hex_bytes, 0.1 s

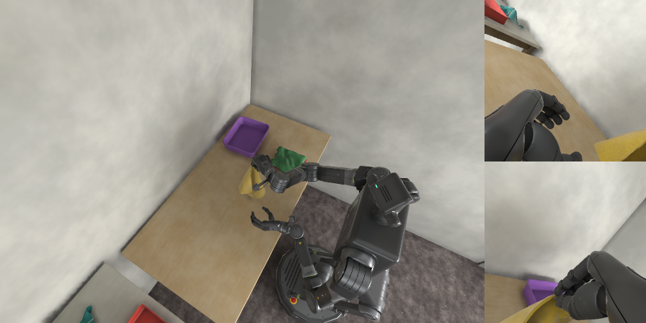R 63 1030 754, -26 82 51, -36 -57 74, 0, tips 14 40 125, 23 52 126, 4 53 127, -13 47 122, -28 49 109. L 88 1227 590, -48 17 86, 88 0 48, 50, tips 15 -14 124, 21 -79 125, 4 -79 125, -12 -80 122, -28 -82 109. Base. Camera 1383, 0 80 60, 100 0 0

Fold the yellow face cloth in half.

7F47FA801800800800FFF8008008008008008008008008008008008008008008008008008008008008007AB800800800800800800800800800800800800800800800800800800
